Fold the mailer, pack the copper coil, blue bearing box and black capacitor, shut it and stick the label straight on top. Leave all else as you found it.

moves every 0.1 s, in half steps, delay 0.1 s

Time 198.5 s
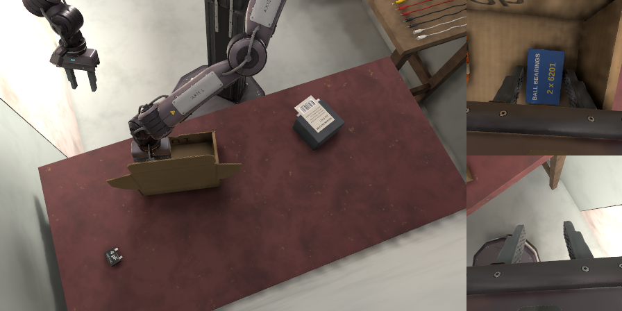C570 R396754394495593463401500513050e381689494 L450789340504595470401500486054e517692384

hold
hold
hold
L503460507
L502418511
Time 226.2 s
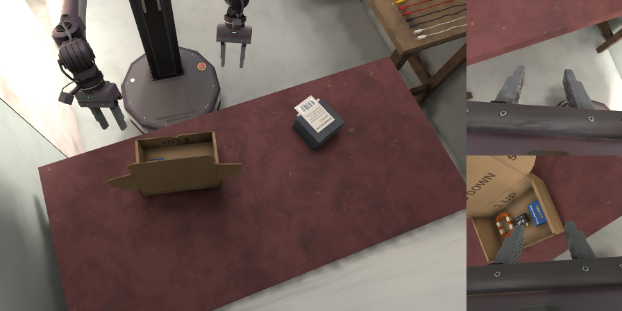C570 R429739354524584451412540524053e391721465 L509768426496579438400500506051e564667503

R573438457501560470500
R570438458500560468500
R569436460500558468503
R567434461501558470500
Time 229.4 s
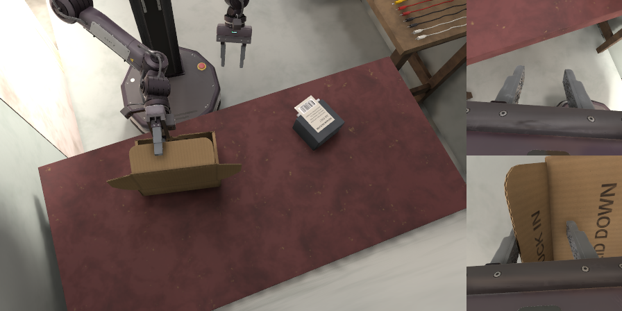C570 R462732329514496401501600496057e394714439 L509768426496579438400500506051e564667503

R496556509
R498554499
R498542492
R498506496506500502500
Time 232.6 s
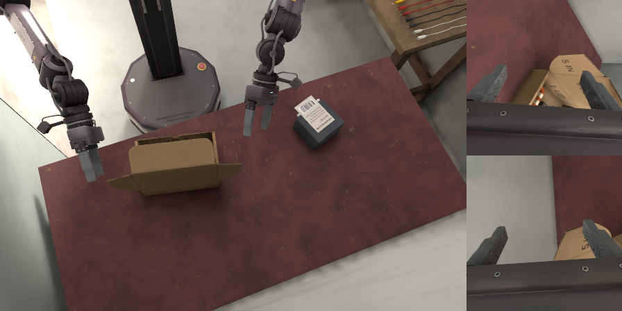C570 R421731315527544414486590542100e354708437 L526740351488564424450430449097e558672475

R486522457517492504500 L488496400497474529500
R511532462515492506503 L487498402497474529505
R530532474512494503500 L488498404496474527500e421532424
R533526486508496503500 L489498413496476524500e412532430
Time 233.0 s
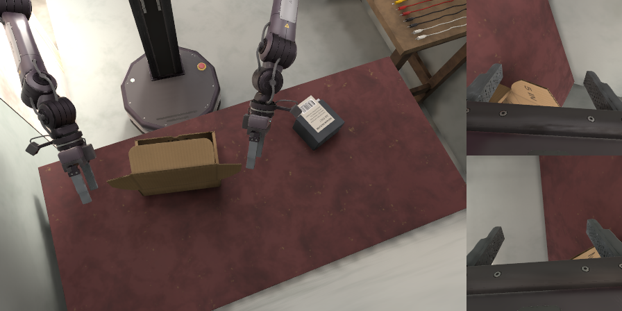C570 R420736305530555422480584551110e359704429 L523739328489560421479421443108e547678459

R531514497503498502500 L475502444498482518500e427522448
R524504504 L465502474e451514469
R513498506 L478498493499496502500e474506482
L494500501
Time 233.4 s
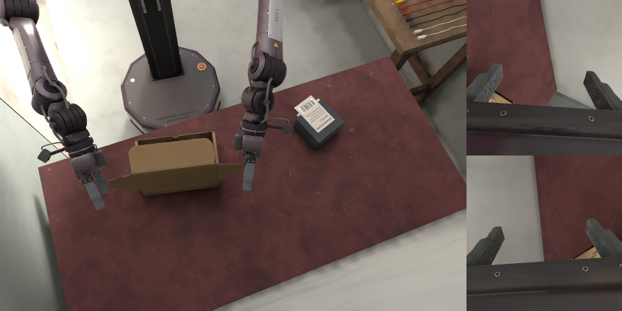C570 R426739304530557424479582553110e365703425 L518739316491558419494418443108e533683448

hold
R502502501
hold
hold
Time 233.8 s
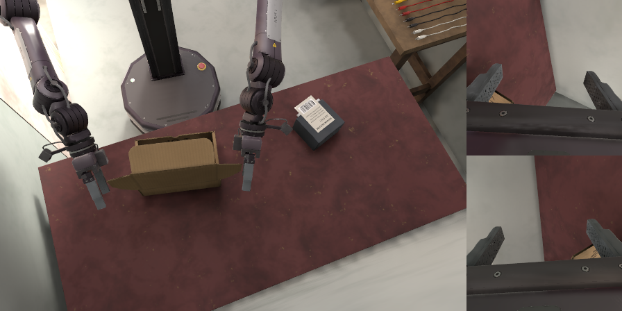C570 R426739304530557424479582553110e365703425 L518739316491558419494418443108e532684448

R499500504
hold
R499500504
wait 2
R508494513 L488492511
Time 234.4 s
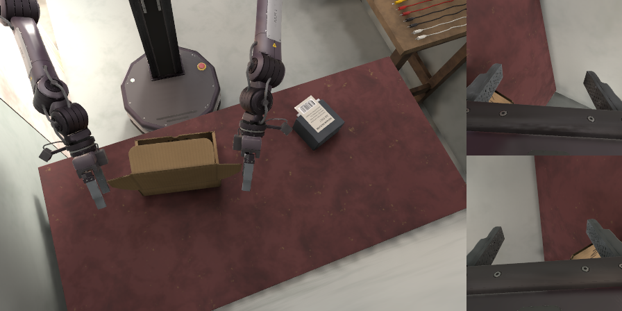C570 R426739304530557424479582553110e365703425 L518739316491558419494418443108e532684448

R515486525 L479486520
R512488528 L480490525
R511494527 L480496525
R514500529 L478500526e499520516
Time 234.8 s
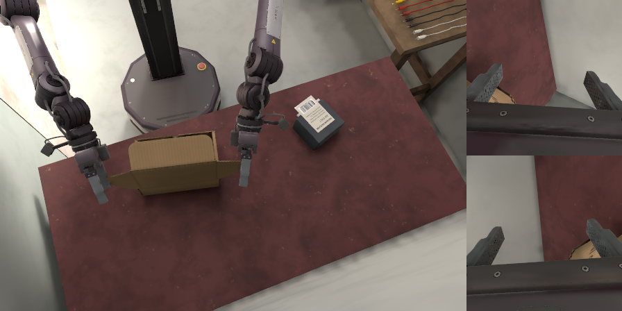C570 R427737307529558424478582553110e364704427 L516737319492558419494418442109e535685451

R518500534 L473502525
R522500535 L468502526
R526498532 L464498524
R521502529502500494500 L473502522
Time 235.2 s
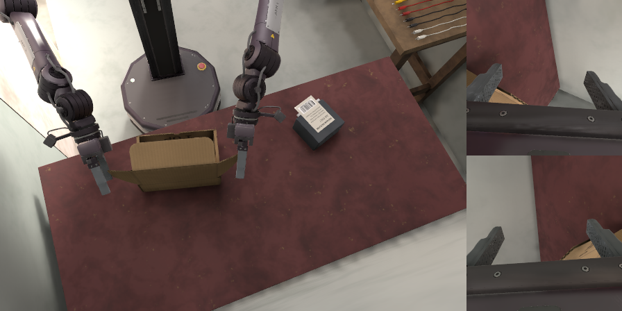C570 R429738313529558424477582553110e361706430 L513737325492558419492419442109e537688456

R518502527 L477506520498500503500
R521504526499496497500e498502503 L475506519498504503500
R526504525498492496500 L470506519499508502500
R526504525498492496500 L469506517497508501500
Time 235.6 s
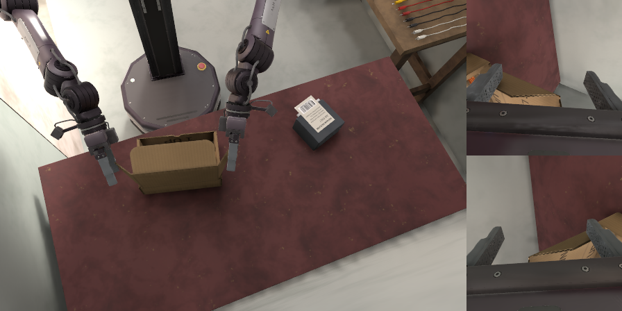C570 R432738319531558424477582553110e360707433 L508738329490557419493418443108e538690459

R528504526498490496500 L469506517496508502500
R525508524498486499500 L473508518499512502500
R520512521498484499500 L479512517499516502500
R516514518499482497500 L478514514499518502500
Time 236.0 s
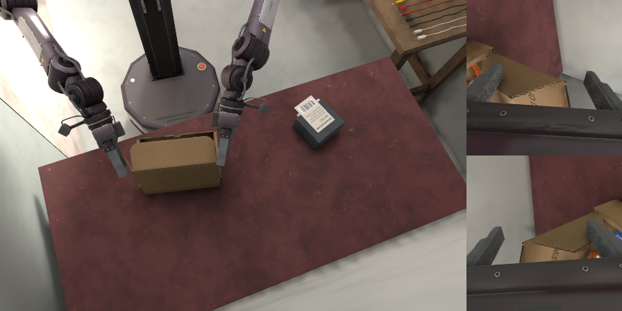C570 R437739324538556427474583550110e359708435 L502739333484556419489417445108e539692461

R516514518501482498500 L478514514500520500500
R520514523500478500500 L473514515500522500500
R522518527500476500491 L472518517502524501492
R515528527503482502500 L478526521504518501500e498492489
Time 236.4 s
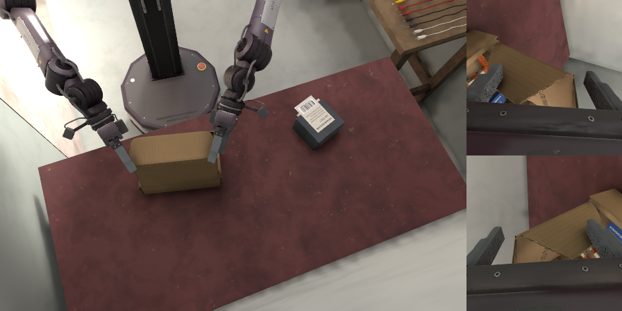C570 R441742328548556433467583545110e358708435 L497742335472556422480417448108e539692462

R505534525505490503482 L490534522507510497483
R499544526508492506500e499496494 L495546525508508496500
R496542519508494506460 L496556527511508495476
R493542517508494506500 L499552523511506495500
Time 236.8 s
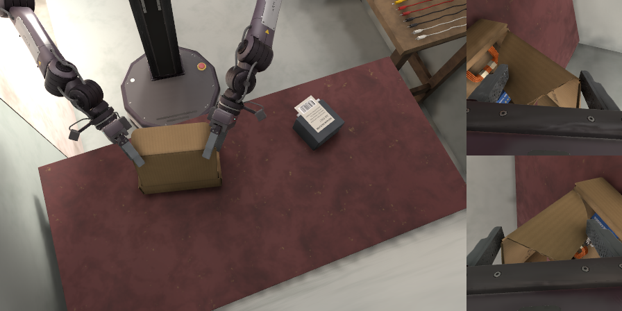C570 R443749334553560440460580544102e357707435 L494748340465559427474419448093e539691462

R492544519507494504460 L503556524512504493468
R491542520507496504500 L504548522511504495500
R493538522505496506500 L504542522508504496500
R497524512 L504526515
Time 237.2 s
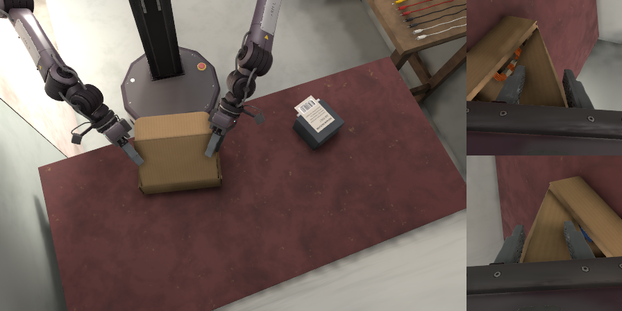C570 R441758337553565446455576547048e357708436 L494758344464565433469424443047e538692461

R498510506502500501500
R499502502 L501504503
hold
R494498501500500500521 L501502503
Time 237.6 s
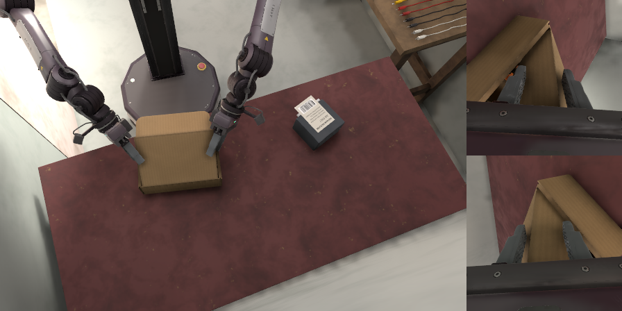C570 R441761339552567447453574548048e357708436 L495761346464566435467425442047e538693462

R476486500500502500500 L505502503
R456472504500506500528 L508502503
R460454519501516503500e464492517 L508502503
R475438534499528504516e470498523
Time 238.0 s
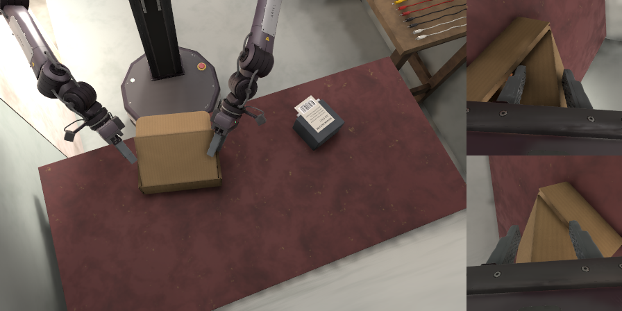C570 R434757339550567446455574550072e353707438 L495761346464566435467425442048e538692462

R486430541499534504500e480502525
R490430544501534506504
R498436542503536507500
R512446539506538509500
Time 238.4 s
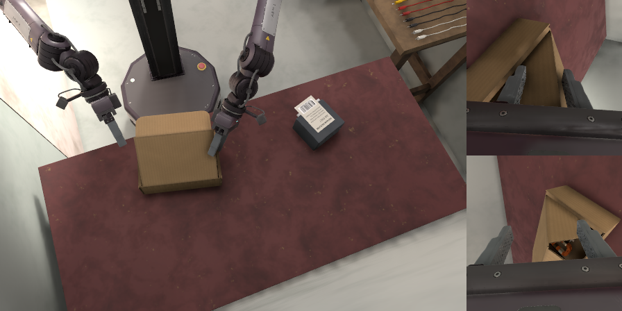C570 R431741348532569435466572560084e348707444 L496761346464566435467425442047e538692462

R541468533512534511500
R565488522518532512500
R576508516521528512500
R574520512521522512500
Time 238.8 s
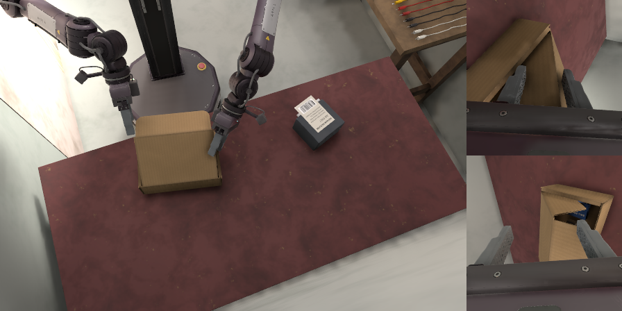C570 R441735354510578438477563575084e361711440 L496761346464567435467425442047e538692462

R561524510520516509500
R548520508515512506500
R525512505508506503500
hold
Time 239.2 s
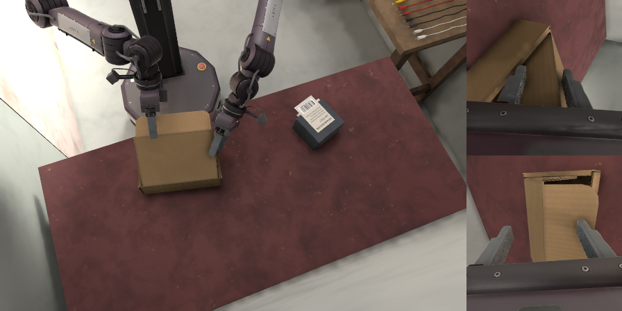C570 R454740356498586448483551585084e380711433 L496761346464566435468425442047e538692462

R496502502500500500500
hold
hold
hold
R498516496509502501500
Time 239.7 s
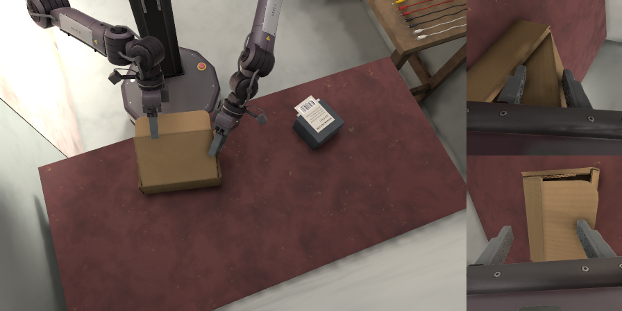C570 R454740356498586449483550585084e381711432 L496761346464567435468425442047e538692462

R498532492516506501500
R501538491518506502500
R501536491519506504500
R500536490519506504500
